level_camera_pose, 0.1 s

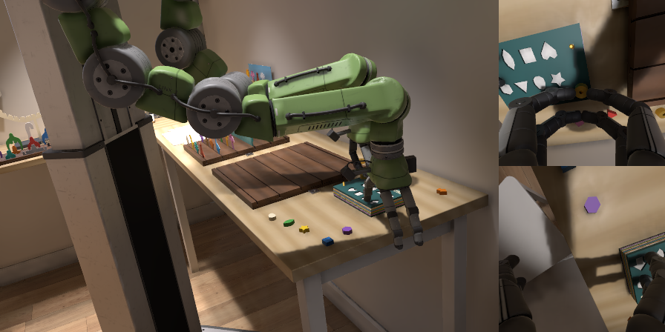R 218 454 817, 1 100 5, -6 -5 100, 126, tips 19 -94 133, 18 94 133, -18 94 134, -18 -94 134. L 235 436 1038, 8 100 0, -17 1 98, 13, tips 18 13 131, 18 -16 131, -18 -7 131, -18 7 131. Base. Camera 454, -5 34 94, 99 16 0
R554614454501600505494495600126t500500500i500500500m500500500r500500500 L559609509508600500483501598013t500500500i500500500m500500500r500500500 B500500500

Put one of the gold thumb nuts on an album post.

R554616454500600500495500600126i500496502m500495503 L559609507507600497534501594000t500498499i500503498m500502499r500498499
